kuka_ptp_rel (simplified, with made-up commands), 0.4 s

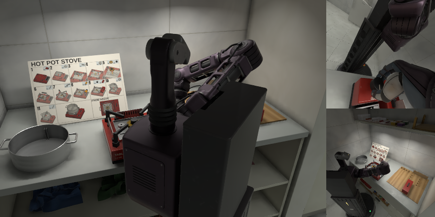R joints 33 128 -53 132 147 -73 -115, 173 -316 84, -3 2 -100, -31 95 3, 26, tips 13 19 104, 20 57 105, 5 56 105, -8 34 50, -18 34 45. Torso joints 537. Base. Camera -246 460 643, 47 -74 -47, -84 -54 1

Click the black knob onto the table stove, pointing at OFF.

PTP_REL {A1 -0.13, A2 -0.84, A3 -1.64, A4 0.17, A5 -1.35, A6 1.32, A7 -0.38}
GRIP(10.9)
SET_thumb({thumb_x -0.8, thumb_y -0.7, thumb_z -0.8})
SET_middle({middle_x 0.0, middle_y 1.1, middle_z -0.2})
SET_little({little_x -1.1, little_y 0.0, little_z 0.5})
